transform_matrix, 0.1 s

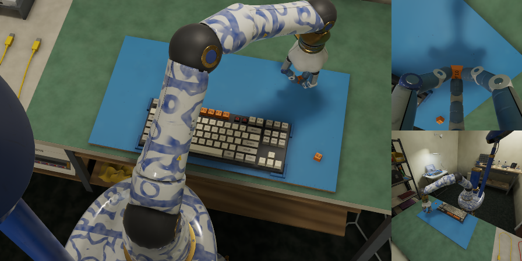R 538 -245 936, 1 0 -100, 12 -99 0, 9, tips 0 -16 147, 12 8 147, -6 3 145. Base. Camera -254 -189 2132, 44 13 -89, 22 -97 -3
matrix: 0.992 0.123 0.007 0.538 0.123 -0.992 0.004 -0.245 0.007 -0.003 -1.000 0.936; gripper: 0.009; thumb: 0.000 -0.016 0.147; index: 0.012 0.008 0.147; middle: -0.006 0.003 0.145
base: 0.000 0.000 0.000

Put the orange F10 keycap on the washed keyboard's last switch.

matrix: 0.957 -0.291 -0.004 0.515 -0.291 -0.957 0.005 -0.222 -0.005 -0.004 -1.000 0.938; gripper: 0.000; thumb: 0.000 -0.011 0.145; index: 0.008 0.005 0.145; middle: -0.003 0.001 0.144
